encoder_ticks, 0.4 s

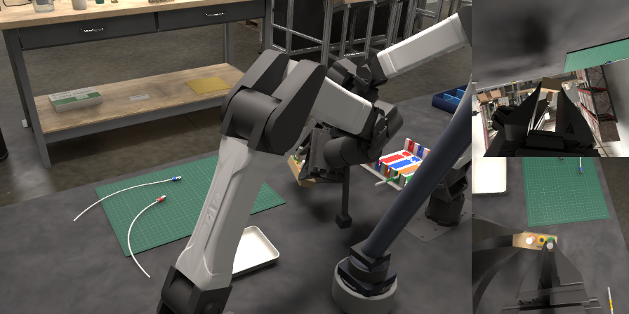R joints 8 -10 137 34 55 104, 319 -129 92, 20 61 -77, 98 -6 20, 11. L joints 79 29 93 36 143 38, 258 -98 57, 83 -7 -56, 31 88 36, 31. Camera -334 463 581, 73 -46 -51, -54 -84 -1
2140,1932,3602,2430,2670,3232,11,2950,2378,3107,2462,3677,2481,31

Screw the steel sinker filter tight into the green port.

2141,1931,3603,2427,2671,3242,27,2949,2378,3107,2462,3678,2481,21
